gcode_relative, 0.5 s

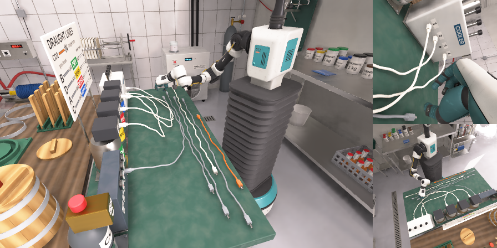R 391 -529 908, -15 -51 -84, 81 -56 19, 16, tips 15 25 124, 15 68 125, 7 44 74, -10 40 66, -21 39 60. Base. Camera 987 562 1444, -50 -66 -56, -80 60 -1

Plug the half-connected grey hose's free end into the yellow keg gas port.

G91 G1 X-38.4 Y-39.2 Z-19.6 A-4.2 B12.9 C12.4 S15.4
